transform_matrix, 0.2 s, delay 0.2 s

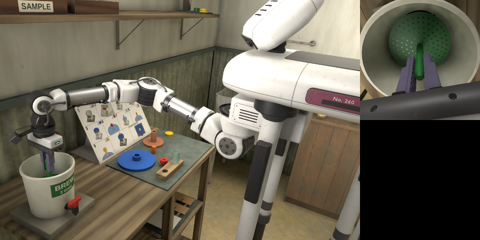R 740 342 184, 0 0 -100, 100 4 0, 13. Base. Camera -4 817 722, 45 -80 -39, -85 -51 8
matrix: -0.036 0.999 -0.005 0.740 0.999 0.036 0.004 0.342 0.005 -0.005 -1.000 0.184; gripper: 0.013
base: 0.000 0.000 0.000

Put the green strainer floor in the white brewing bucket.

matrix: -0.037 0.999 -0.005 0.740 0.999 0.037 0.005 0.342 0.006 -0.005 -1.000 0.147; gripper: 0.000
